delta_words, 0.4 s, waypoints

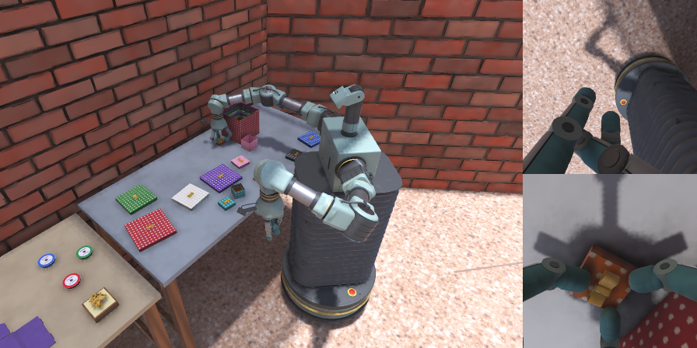R -245 1099 1616, 0 100 0, 61 0 79, 35, tips 0 -26 132, 22 13 133, -22 13 132. L 20 851 732, 0 100 0, -76 0 66, 32, tips 0 -34 130, 16 -14 157, -15 -7 155. Base. Camera 1936, 0 64 77, 100 1 0

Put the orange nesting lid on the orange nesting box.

R down 1 cw 1 close 9t500506500i496498500m504498500 L right 1 near 1 tipaway 0 open 1t500500500i500500500m500500500 B500500500
